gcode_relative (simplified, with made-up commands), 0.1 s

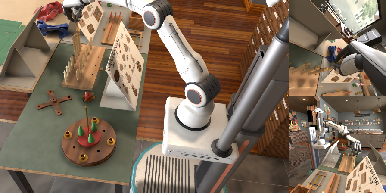R 751 -518 226, 2 -31 -95, 94 -33 13, 0, tips 24 60 175, 31 83 176, 5 79 172, -14 57 93, -31 56 85. Base. Camera 286 770 1059, 1 -68 -74, -99 -10 9

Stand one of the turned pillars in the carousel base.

G91 G1 X5.9 Y16.2 Z10.1 A-3.1 B-0.7 C2.2 S0.0
